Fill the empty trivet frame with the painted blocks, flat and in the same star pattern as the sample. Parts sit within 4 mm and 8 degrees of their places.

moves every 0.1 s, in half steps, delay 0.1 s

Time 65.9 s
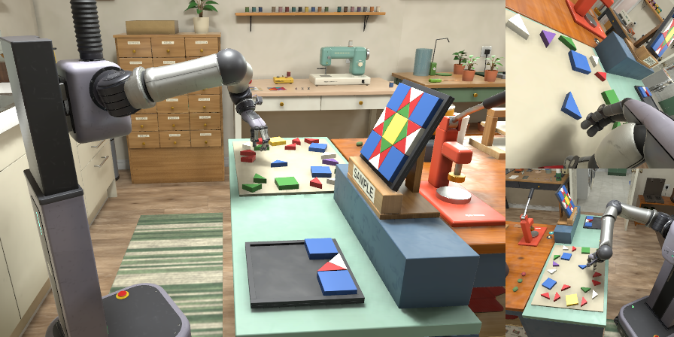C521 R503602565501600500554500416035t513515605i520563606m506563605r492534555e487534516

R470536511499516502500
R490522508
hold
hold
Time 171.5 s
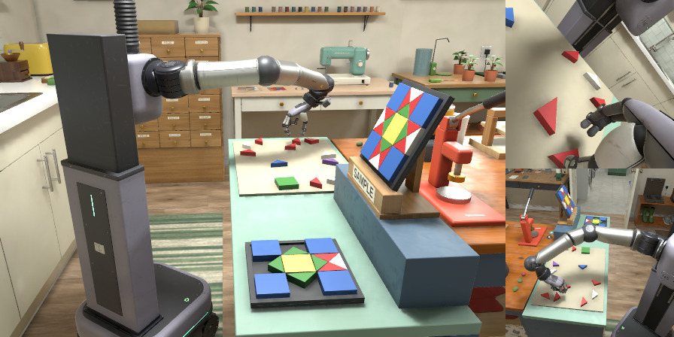C521 R539605612499600499400499498036t513515605i520564606m505563605r491534555e509544568

R502520511501494498500
hold
hold
hold
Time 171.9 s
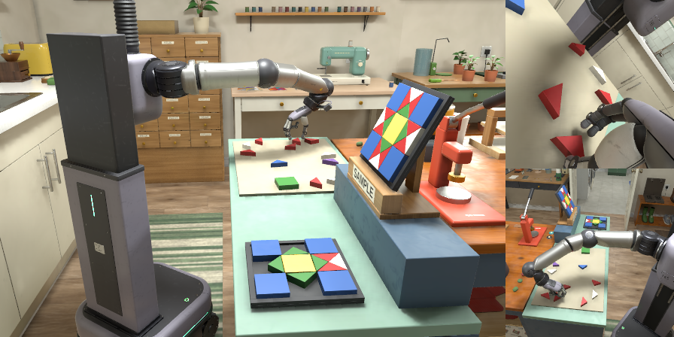C521 R540608615500600500400500493036t513515605i520564606m505563605r491534555e508546575

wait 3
R499500497
R501500496
hold
hold
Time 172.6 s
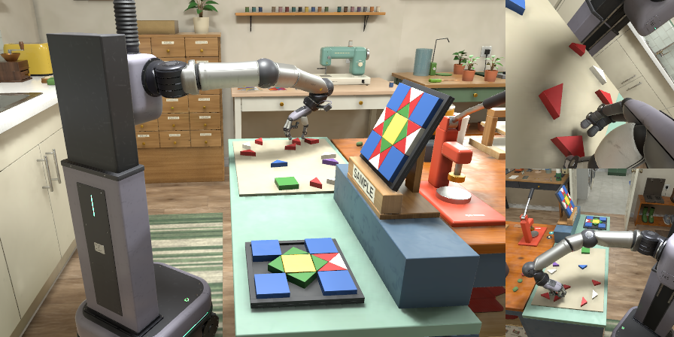C521 R540608614500600500400500493036t513515605i520564606m505563605r491534555e508546575

hold
R496512502t500504500i500495500m500497500
R497522505t500506500i500494500m500495500
R497522505i500493500m500495500
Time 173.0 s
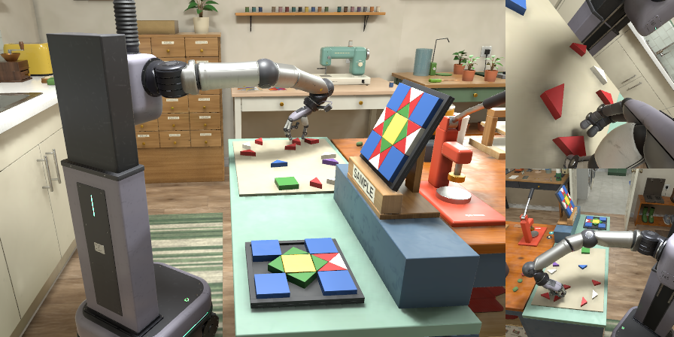C521 R540610614500600500400500493030t513518605i520560606m505561605r491534555e508547576

Rt500505500i499493500m500495500
Rt500505500i499493500m500495500
R497502501t500505500i500493500m500495500
Rt500501500i500497500m500499500
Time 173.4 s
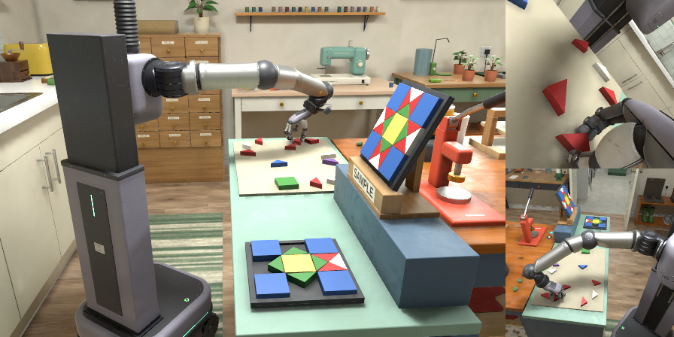C521 R540611615500600500400500493020t513522605i520553606m505555606r491534555e508548576

Rt500505498i500497498m500498499
Rt501510497i499495498m500497498r500500498
Rt501513496i499494498m500495498
Rt501512497r500500497
Ri499493498
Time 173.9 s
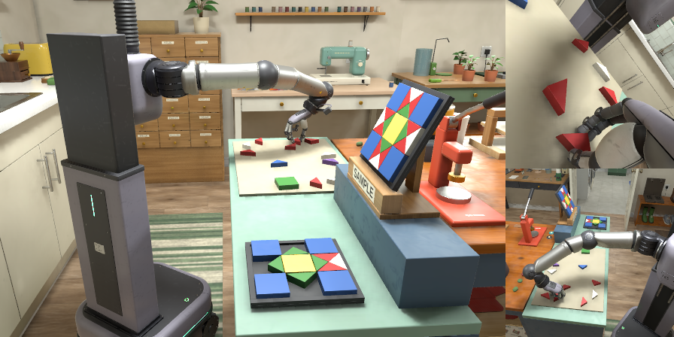C521 R540611615500600500400500493018t513523604i520553606m506555605r491534553e508548576

R497494501m500495498r500500498
R497484501r500500498
R497468498500502500500
R496452495500508500500r500500498
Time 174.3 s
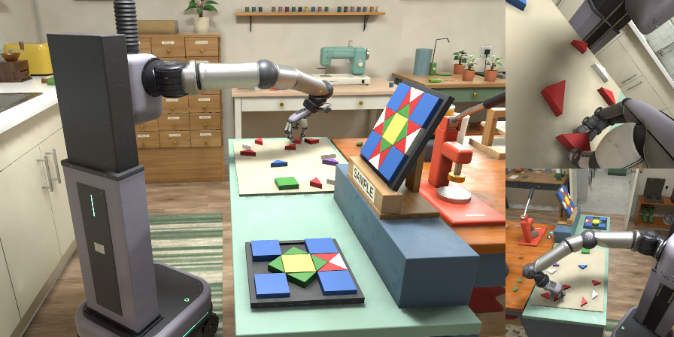C521 R540610615500600500400500493018t513523604i521552606m506555605r491534551e508547576

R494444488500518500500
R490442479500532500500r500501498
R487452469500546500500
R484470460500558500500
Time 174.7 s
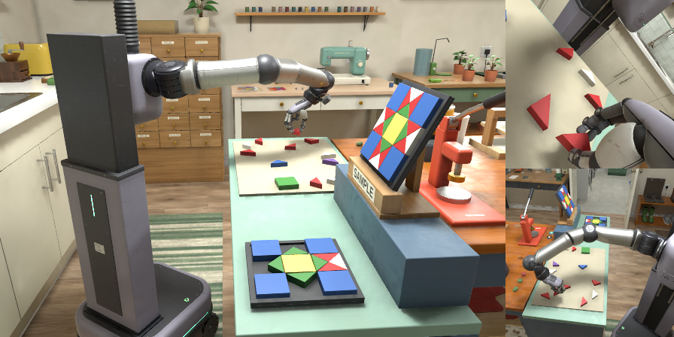C521 R539600612500600500400500510018t513523604i521552606m506555605r491535549e509542566

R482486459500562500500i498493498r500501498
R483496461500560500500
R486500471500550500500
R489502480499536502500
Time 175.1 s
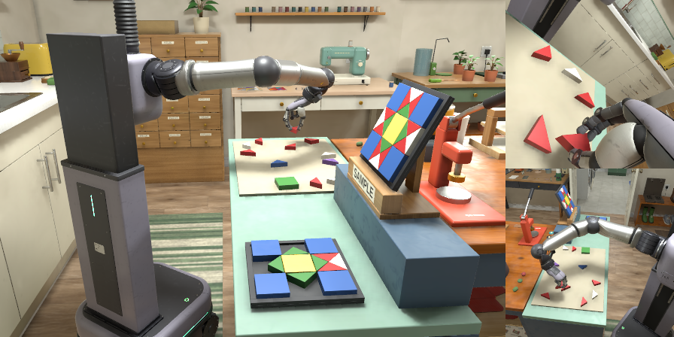C521 R537598605501600500410501543012t513527603i520549605m506553604r491536547e507543548

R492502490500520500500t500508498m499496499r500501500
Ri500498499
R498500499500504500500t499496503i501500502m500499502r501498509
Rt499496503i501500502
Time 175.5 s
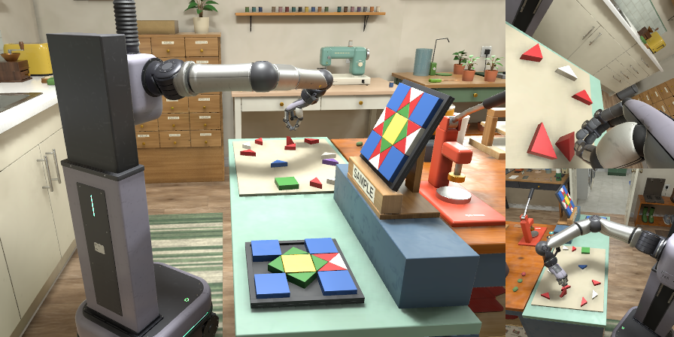C521 R536598604500600500414501551000t513534602i519545604m505549603r491536547e506544544

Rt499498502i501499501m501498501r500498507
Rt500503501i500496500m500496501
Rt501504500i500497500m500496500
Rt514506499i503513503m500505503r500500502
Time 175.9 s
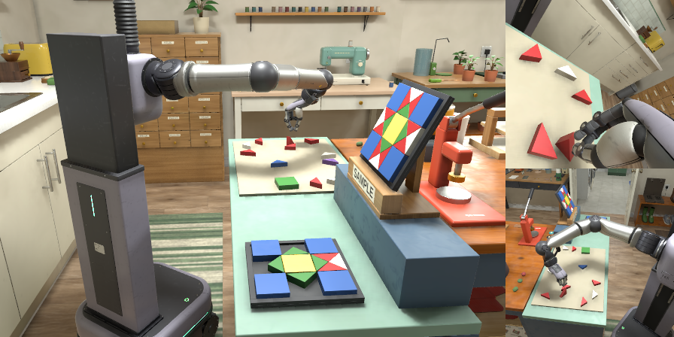C521 R536598604500600499414500552001t512532605i520544606m505547605r492534555e506545544

Rt532519490i506544499m501528505r500502519
Rt538531478i505565485m500561496r497529543
Rt527540467i502560474m498569482r494573534
Rt503540465i497535478m497551477r493585504
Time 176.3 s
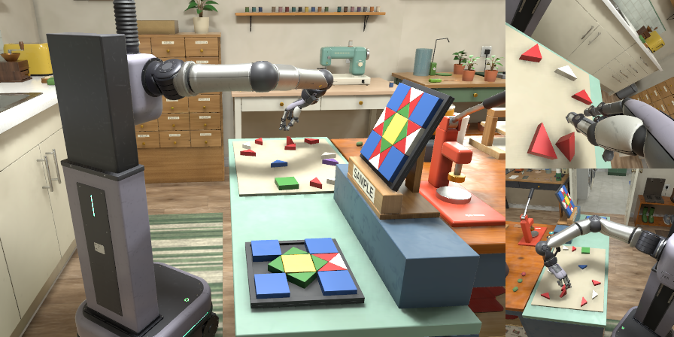C521 R536598604500600499414500552025t549555592i526595601m506589609r490545590e506545544

Rt494526477i496513488r497561483
Rt495509491i497503497m499505496r500518490
Rt498498502i495490509m500490508
Rt497486509i492464522m499451517r502474514
